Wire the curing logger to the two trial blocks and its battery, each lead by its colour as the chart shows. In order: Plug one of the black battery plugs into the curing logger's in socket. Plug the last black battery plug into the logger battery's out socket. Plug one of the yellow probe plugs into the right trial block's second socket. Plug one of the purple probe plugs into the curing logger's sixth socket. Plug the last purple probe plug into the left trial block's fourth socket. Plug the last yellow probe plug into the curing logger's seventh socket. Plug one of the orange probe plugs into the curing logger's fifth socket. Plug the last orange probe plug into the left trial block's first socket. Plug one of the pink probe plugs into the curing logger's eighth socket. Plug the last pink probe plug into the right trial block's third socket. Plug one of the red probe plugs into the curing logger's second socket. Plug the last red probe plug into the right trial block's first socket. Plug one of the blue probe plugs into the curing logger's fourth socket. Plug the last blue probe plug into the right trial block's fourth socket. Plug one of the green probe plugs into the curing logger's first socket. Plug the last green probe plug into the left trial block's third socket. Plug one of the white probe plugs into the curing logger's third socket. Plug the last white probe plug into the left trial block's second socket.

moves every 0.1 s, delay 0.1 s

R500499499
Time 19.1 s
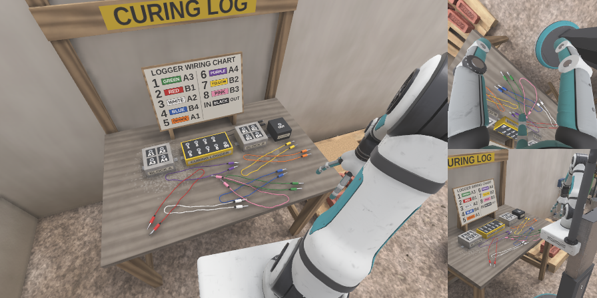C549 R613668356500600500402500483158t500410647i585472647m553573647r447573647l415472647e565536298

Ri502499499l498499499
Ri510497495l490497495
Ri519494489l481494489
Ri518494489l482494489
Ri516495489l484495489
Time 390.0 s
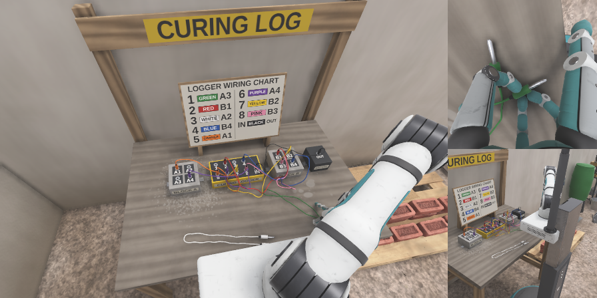C549 R618743339500600500409500459016t500485629i606466636m510513630r491513629l392465634e601581324

Rt500502500r501498500l506502505
R499499499500500500500t500502500m498498499
Ri499500501m499498499l503501503
R499500499t500500499i500499500m500499500r500500499l499500500
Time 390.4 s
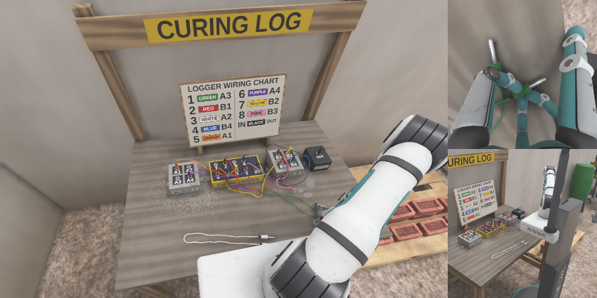C549 R618743339500600501409500459014t500485629i601467639m509512630r492512630l393465635e601580324

R498501499t500497502i503499498m502502503r498502503l496499497
Rt500499502i511497491m501500501r499501501l494498494
Rt500502500i507498494m499498499r501498500l498500498
Rt500505497i502500499m497496496r503496497l504501504
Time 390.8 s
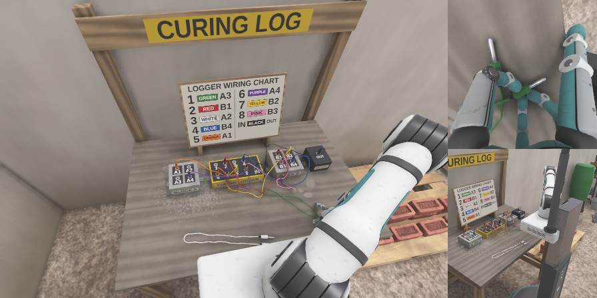C549 R617743339500600501409500459016t500484631i604466637m509513632r491513631l391465633e601581324

Ri495501504m497497497l506502505
Rt500504498i494502505m498497498l506502505
Ri494502505l506502505
Rl506502505
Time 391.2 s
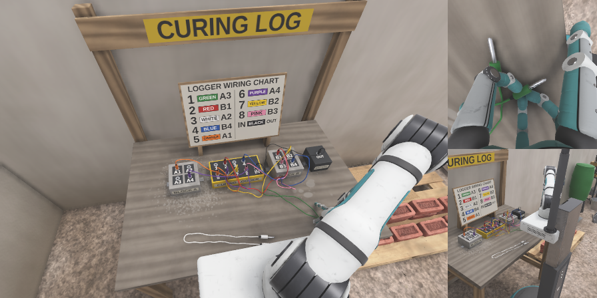C549 R617743339500600501409500459013t500486630i605466636m508512630r492512630l393465634e601581324

Rt500504498i497501502r502497498l506502505
Rm498496499
R499492499r502496498l507502505
R499480499i497501502m498496498
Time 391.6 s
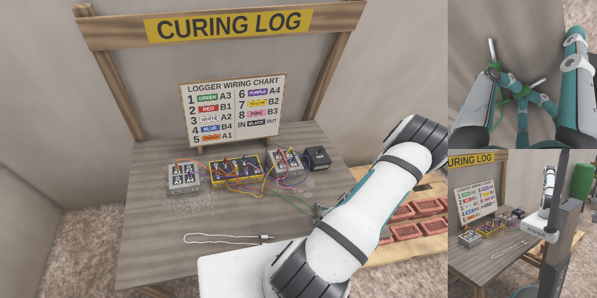C549 R617743339500600501409500459012t500486631i602467639m508512631r492512631l394466635e601580324

R499466499499503499500t500505497i496501502m498496497
R499453499499507499500r502496498l503501502
R492447500500513500500i497501502l504501502
R480448500500518501500i496501502m498495497
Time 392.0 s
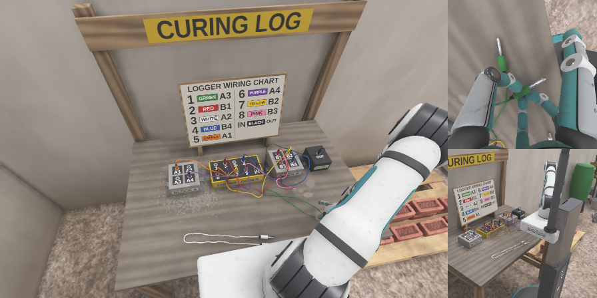C549 R617729339501600500407500464012t500486631i597468641m508511631r492511631l401468640e596568320

R463460501500522501500
R448478502500525500500l504501502
R440492502499527500500i497501501r502495497
R438498502499529500500i497501501l504502502
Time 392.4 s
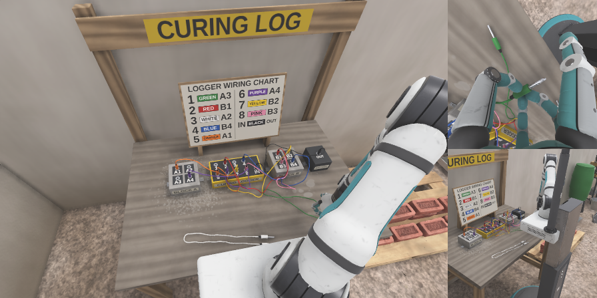C549 R602712340500600500400500495012t500486631i593470643m508511631r492511631l405469642e581553316

R443499502500529500500i497501501m499495497l503501501
R452499501499526500500
R457500500498523500500l502501501
R459500501497523499500
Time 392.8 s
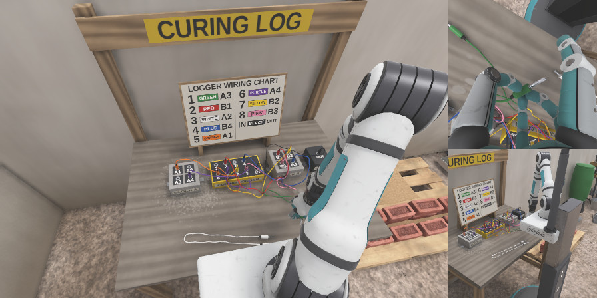C549 R578711341501600498407502536011t500486631i590471645m508511631r493511631l410471644e567550321

R459500501497524499500
R458499501497524499500
R455499501497526498500
R452500502496529496500
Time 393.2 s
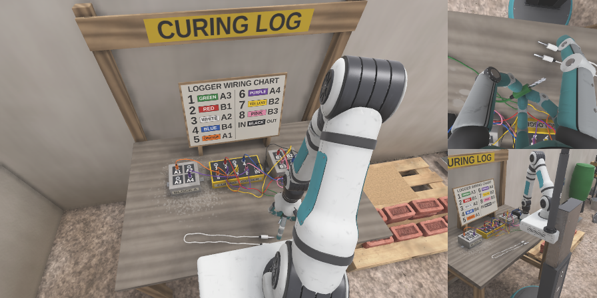C549 R560711341502600493424506565011t500486631i589471645m508511631r493511631l411471645e554549325

R449500502495531496500
R445499502495533495500
R443499502495535494500
R442500502495535493500
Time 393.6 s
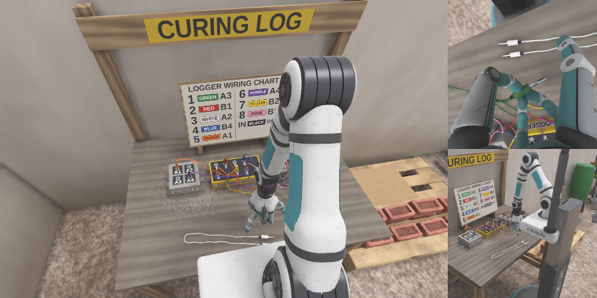C549 R538711342505599485462516591011t500486631i589471645m508511631r493511631l411471645e537550328

R442500502495535492500
R441499503495534491500
R440499503494534490500
R439499503495534489500
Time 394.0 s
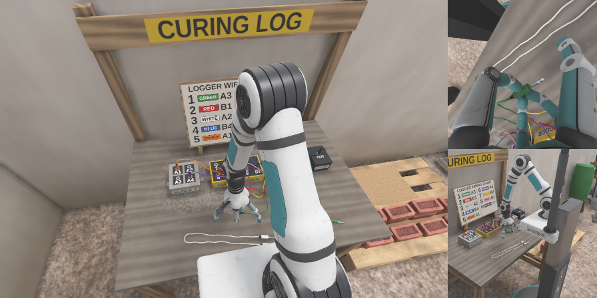C549 R512711343508596475514524596011t500486631i589471645m508511631r493511631l411471645e519554328

R439499503495533488500
R439499503495531488500t500506496m499496498r500495497
R439499503496529488500
R438499503496528487500
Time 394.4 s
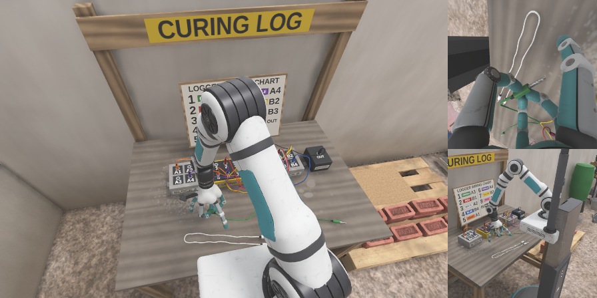C549 R486711344511592463561523575011t500486631i589471645m508511631r493511631l411471645e504562328

R439499504496526487500
R440500506497523488500
R446502511498520490500
R458505519499516492500
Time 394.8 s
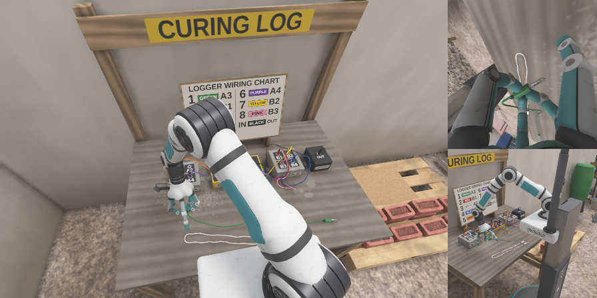C549 R459711346514587453588511545011t500486631i589471645m508511632r492511631l411471645e491575329

R471508528499512494500
R483511534499508495500
R492513534499505497500
R496514528
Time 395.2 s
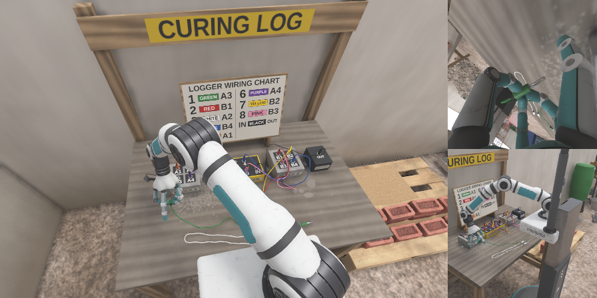C549 R445714358514585449596501528011t500486631i589471645m508511632r492511631l411471645e486592333

R498515520501501501500
R498515511
R499511507502500501500
R499503507503500501500
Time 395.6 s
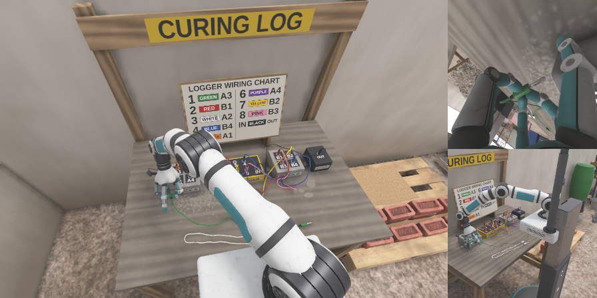C549 R443721367514585448597500526011t500486631i589471645m508511632r492511631l411471645e486605337

R499495508507500502500
R500491507511500503500
R499490506513500504500
R499491507515500504500
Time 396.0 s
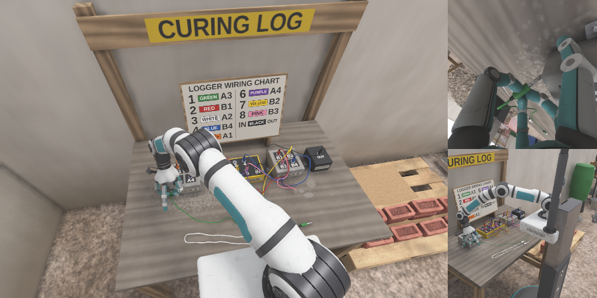C549 R442721371511589457597500526012t500486631i589471645m508511632r492511631l411471645e486601336

R499491507516500504500m499494496r500496498
R499492506516500504500
R499494506514500504500
R500495505511500503500t500506495m499500500r503494497
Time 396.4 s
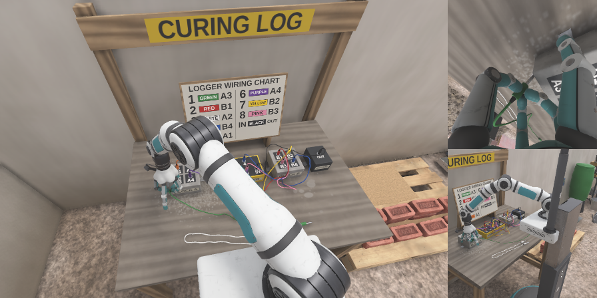C549 R441718375506597478597500526010t500487631i589471645m508507630r491511631l411471645e487587332

R500491503508500502500
R500483500504499501500t500505496m498501500r502495497
R501471499502496500500
R502461498501490500500t500503498m500501501r501496498
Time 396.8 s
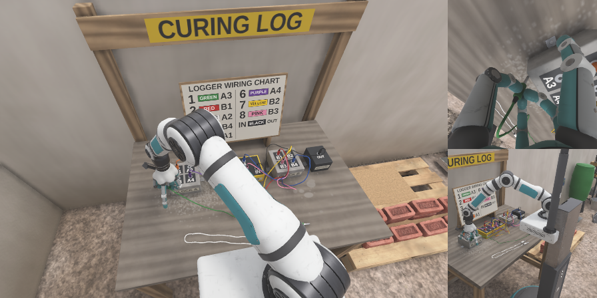C549 R440714377503599490597500526009t500487631i589471645m506507630r491511632l411471645e488580329

R508457502501483500500r502495497
R520461510501477500500t500504497m499500500
R532472519501473500500t500505496m499499499r503494496
R541487526501469499500t500506496
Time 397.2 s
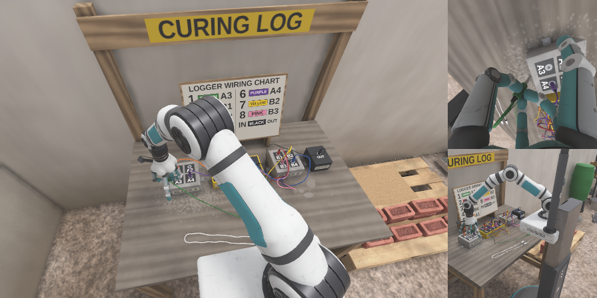C549 R444698379504600493588499548009t500487631i589471645m506508630r491511632l411471645e493568325

R546497530501466498500
R546499531501465498500m498498498r503493495
R546499530501464498500
R546499530501463497500m498498499r504493495
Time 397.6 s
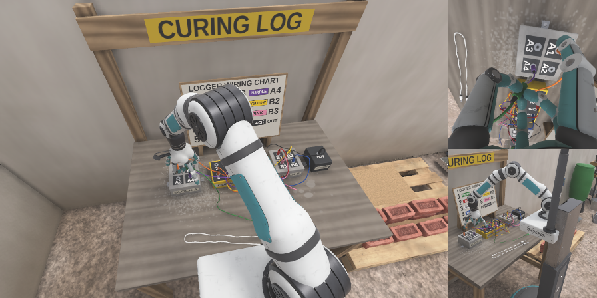C549 R462694391508600498554497584009t500487632i589471645m506508630r491511632l411471645e502565329

R546499530500463496500
R546499530500464496500t500506496m498498499r505495496
R546501530500466496500
R546504529499468495500
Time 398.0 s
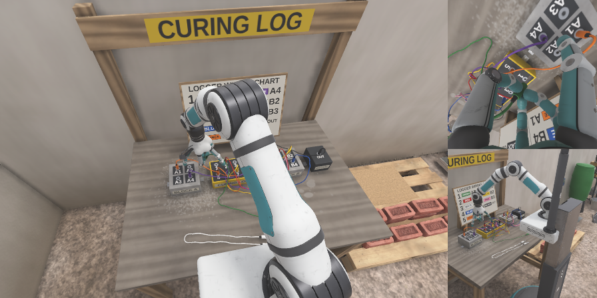C549 R482695405512599504502496600009t500487632i589471645m506508630r491511633l411471645e510565334

R538513524499472495500
R523529515500476496500
R510539505500482497500
R503535500500489498500
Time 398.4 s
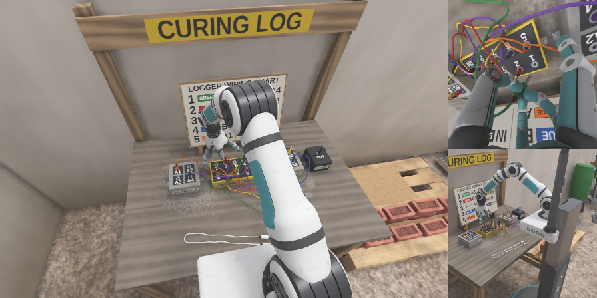C549 R497702415516598508460499592009t500487632i589471645m506508630r492511633l411471645e515571340

R500523499500495499500
R501511499
R501503499
hold
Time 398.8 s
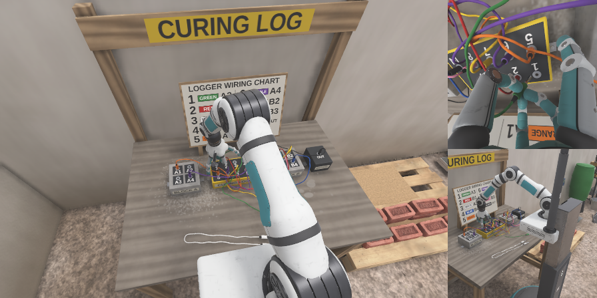C549 R498713416517598509450501587009t500487632i589471645m506508630r492511633l411471645e514578344

hold
hold
R494506501
R489511502
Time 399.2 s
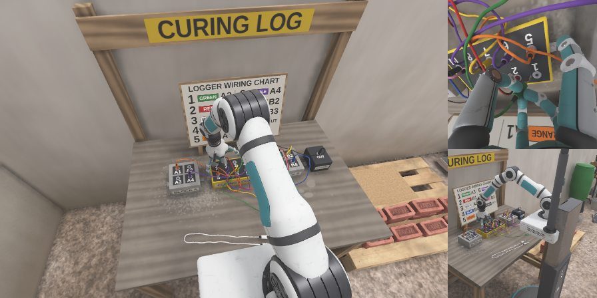C549 R498713416517598509450500587009t500487632i589471645m506508630r492511633l411471645e513578344

R492511503
R499507504
R502505503
R502504502t500505496
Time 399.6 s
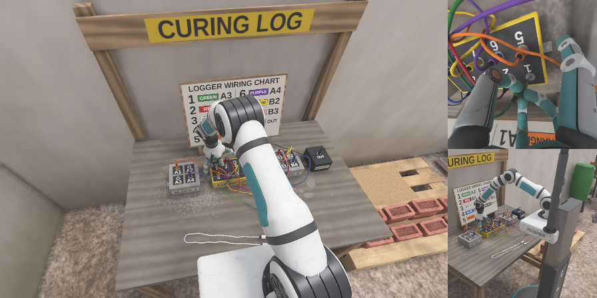C549 R495718417517598509450501587009t500487632i589471645m506508630r492511633l411471645e512583345

R500503500500500501500
R498501498500499502500t500506496
R495501497499499503500r504494495
R493502497498500503500
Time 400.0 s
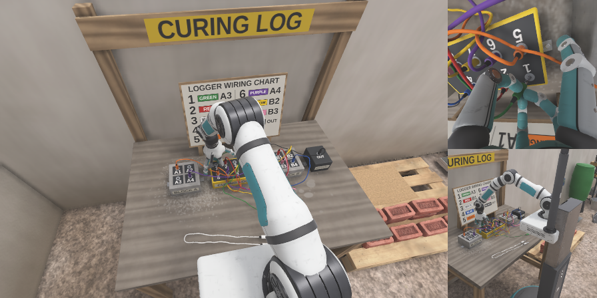C549 R494719418516598509450500587009t500487632i589471645m506508630r492512633l411471645e511584346

R494503497498500503500
R495503498498500503500
hold
R500500498
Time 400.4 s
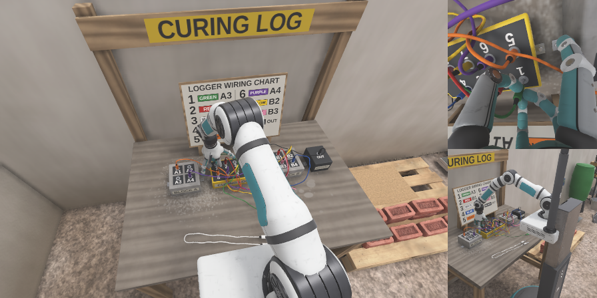C549 R491720417512599507450500587008t500487632i589471645m505507630r492512633l411471645e511585346

R501500498500500501500
hold
Rt500506495
hold
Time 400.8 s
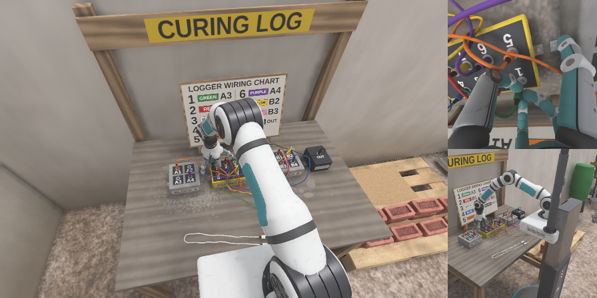C549 R491720417511599506450500587008t500487632i589471645m505507630r492513633l411471645e511585346

hold
Rr504492495
hold
hold
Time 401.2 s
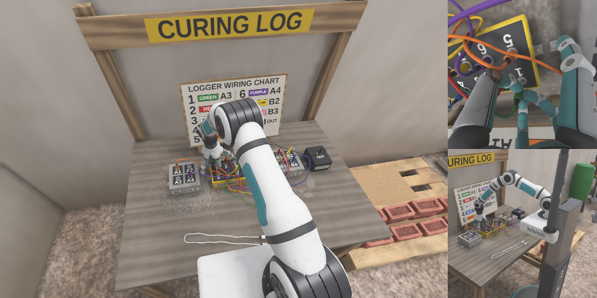C549 R491720417511599506450500587008t500487632i589471645m505507630r492513633l411471645e511585346

hold
hold
hold
R501501499499500502500
R501504499498500504500t500510493i502500500m497496496r506489492l498499499
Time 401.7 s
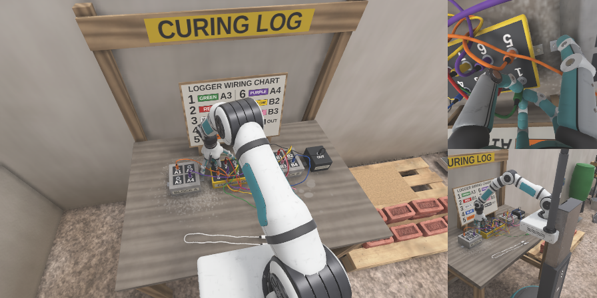C549 R491720417511599506450500587008t500488632i589471645m505507630r492513633l411471645e511585346

R502505500498500504500t500513489i501500500m495493493r508486488
R503505500498500504500m495494494r508486488
R503503500498500503500t500507494i505498497m498498498r504489492l493498496
R505498501499500502500t500497500i513496492m503507503r498499498l485495491
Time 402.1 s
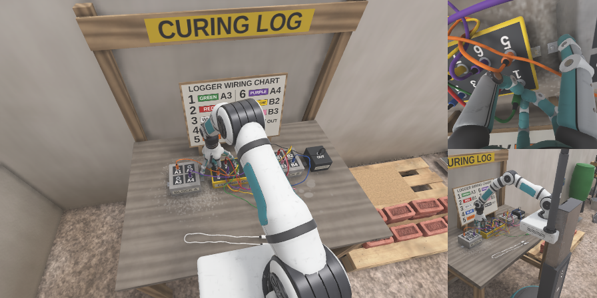C549 R491722417506600503450500587002t500491629i591471645m504503627r496511631l410471645e513587348

R506492501499500502500t500491504i518494488m506511506r494504501l482494488
R506486501499500503500t500490504i517494487m506512506r494504501
R505483500498500503500t500492503m504508504l485495488
R503484499498500503500t500497501i506498495r497501501l487496488
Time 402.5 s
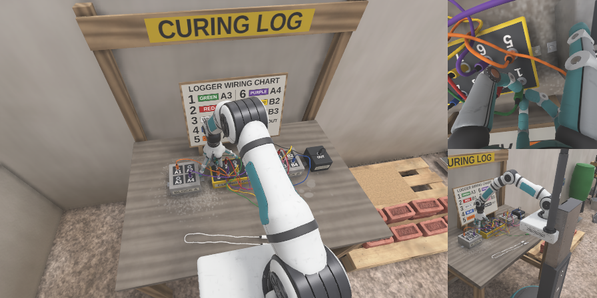C549 R492719417503600501450500587016t500484632i607465634m509511631r492514632l396466636e515585347

R501491499l488497489
Rr499500500
R500499499t500501500l501500501
Rt500502500m499499500r501498500l505501505
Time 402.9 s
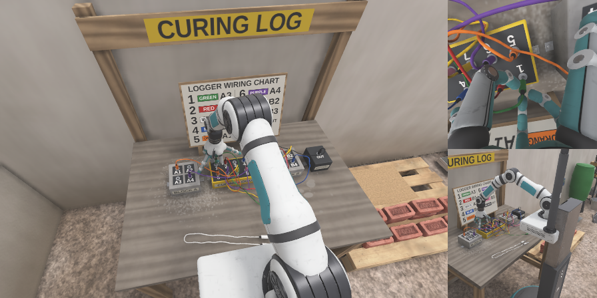C549 R492715417500600500450500587022t500481633i613463629m511515633r489515633l382462624e516582347

Rt500506500m497496500r503496500
Rr503496500l503501503
Rt500505500m497496500r503496500
Rt500506500m497496500r503496500
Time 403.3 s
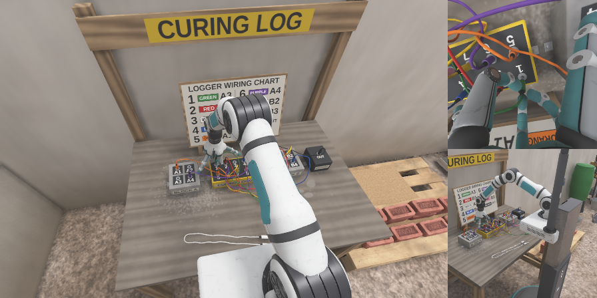C549 R492715417500600500450500587016t500485633i613463629m509513633r491513633l386463628e516582347

Rt500506500m497496500r503496500
Rt500501499m497496499r500499499
Rt500504496m498497497r503496496l501501501
Rt500509491i497501503m495493492r506492492l505502504
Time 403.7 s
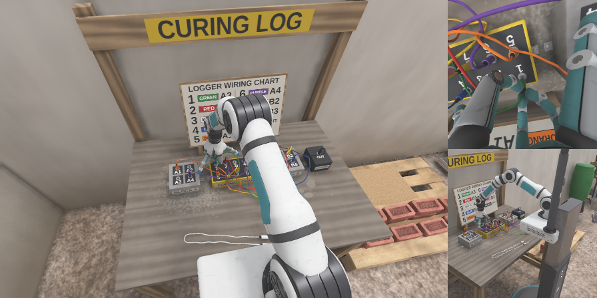C549 R492715417500600500450500587008t500489635i613463629m507510634r492510634l387463628e516582347

Rt500512490i493502506m494492491r507491492l506502505
Ri493503506l506502505
R501502499i494502505m493492491l506502505
R501506499t500512490i494502505l506502505
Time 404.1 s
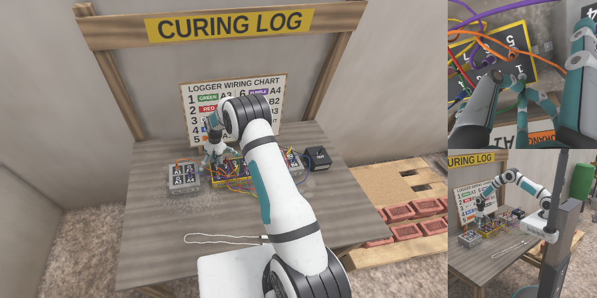C549 R492715417500600500450500587008t500489634i607465634m508509633r493510633l392465633e516582347

R501509499t500513489i494502505m492491490r507490491l506502504
R502511499t500514488i494502504m491490489r508489490l506502504
R502511499t500515487i497501502m490489488r508488489l507502504
R501512498l507502504
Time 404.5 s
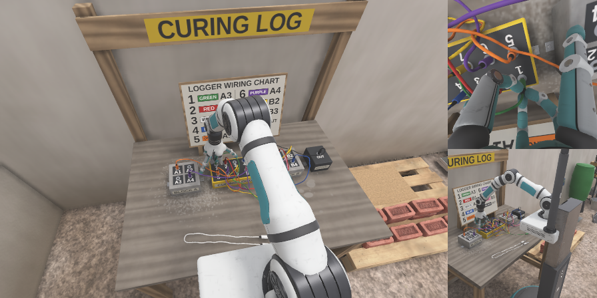C549 R492718418500600500450500587008t500489633i601467640m508510633r493511633l399468638e515584348

R501514498i497501502l506502504
R501513498m491489488r509487488l505501503
Rl505501503
hold
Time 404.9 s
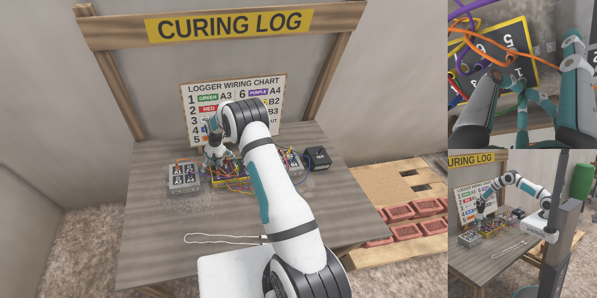C549 R491721418500600500450500587008t500489633i598468641m508510633r493511633l406470643e515587349

hold
R501505498t500513489i501500499m492490490r508489490l499500500
R501502498t500505494i508498495m496496495r503495495l490497494
R501499498t500496499i510497493m501503499r498502499l487496492
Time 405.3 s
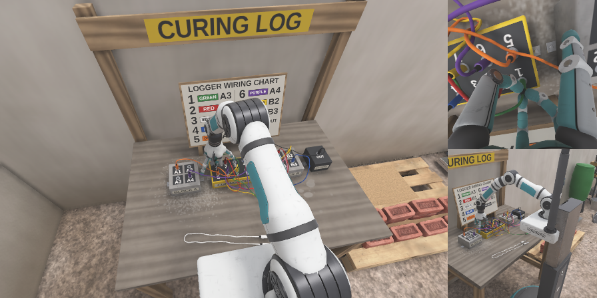C549 R491721418500600500450500587008t500489633i596469642m508510633r493511633l409470645e515587349

R502496498t500492500i510497492m503506500r496505500l482494487
R502485498t500492501i507497494m504507501r496506501l488496491
R501475498t500498501i508497493m501502501r498502501l490497492
R501468499t500498500m502502500r498502500
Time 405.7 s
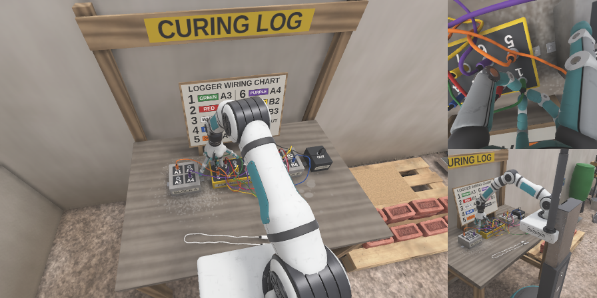C549 R492718417500600500450500587019t500482632i607465634m510514632r490514632l393465634e516584347

R501466498500501500500t500495500m503504500r497504500
R502466495500504500500t500491500m505507500r495507500l498499498
R502469491500508500500t500492500m505507500r495507500
R503476486500516500500l499500499
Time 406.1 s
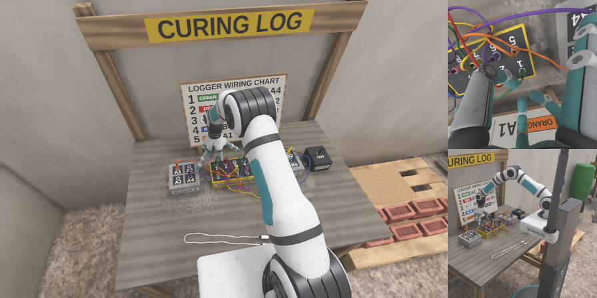C549 R492705416500600500452500588030t500477632i613463629m513518632r487518632l388463630e517575343

R503483481500523500500
R504489477500529500500
R504493475499534500500t500503500m499499500r501499500
R505496472499538500500t500506500m497496500r503496500
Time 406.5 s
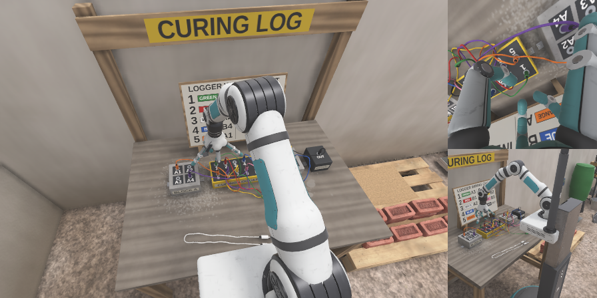C549 R492697410500600500477500597040t500472632i613463629m516522632r483523632l387463629e518565337

R507498468500541500500
R512498465500542500500t500504500m497496500r503496500
R519498465500541500500t500501499m499499499r501499499l501500501
R530500469500541500500t500505497i498501502m497496497r503495497l504501504
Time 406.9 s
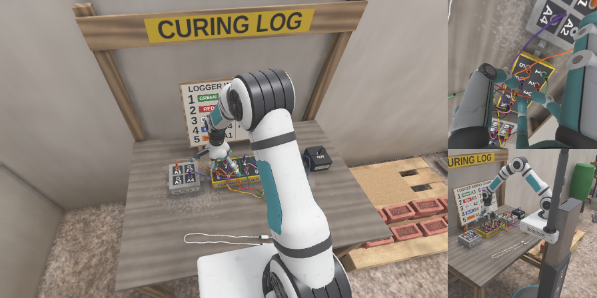C549 R496696396500600500542500591030t500478632i613463629m514519632r486519633l387463629e519557331

R540501473500542500500t500499500i500500499m500500501r500499500l501500500
R547502477500542501500t500503499i499500501m498497499r502497499l502501502
R550502478500541500500t500498502i501500499m501501502r500501502l499500499
R553502478499541500500t500501500m499499500r501499500
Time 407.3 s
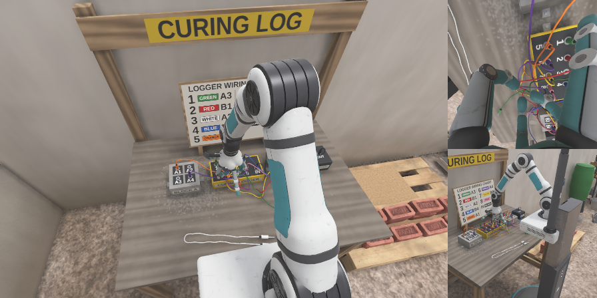C549 R511696384500600500588500548025t500480631i612464630m512517632r488516631l390464632e527550326

R554502478500541500500t500499501m500501501r500501501
R555503478500541499500t500499501i502499498l496499496
R554503478500541499500
R554503477500541500500
